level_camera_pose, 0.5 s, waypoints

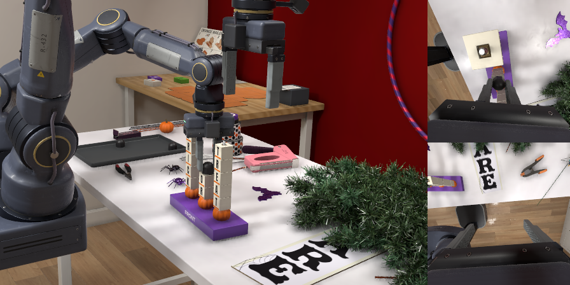R 64 188 957, 0 100 0, 54 0 -84, 110. L -2 432 1323, 0 100 0, 97 0 23, 27. Base. Camera 571, 1 27 96, 100 -3 0
R516547489500600500554500416110 L499608581500600500597500523027 B500500500

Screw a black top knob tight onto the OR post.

L499608581500600500569500428022
